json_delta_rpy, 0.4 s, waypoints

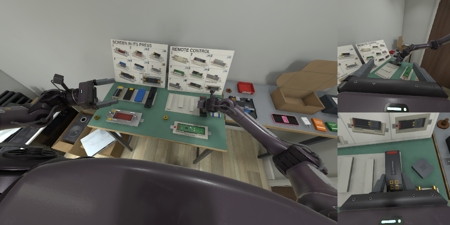R 624 -139 27, 58 2 -81, 4 -100 0, 45. L 408 305 313, 49 -87 -7, -87 -49 -3, 110. Base. Camera 123 15 663, 53 10 -84, 18 -98 0

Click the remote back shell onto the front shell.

{"right": {"position": {"x": -16.2, "y": 6.5, "z": 43.3}, "rotation": {"roll": 0.4, "pitch": 0.1, "yaw": 5.0}, "grip": 0.35}, "left": {"position": {"x": -0.1, "y": 0.0, "z": 0.0}, "rotation": {"roll": 0.1, "pitch": -0.1, "yaw": 0.0}}}
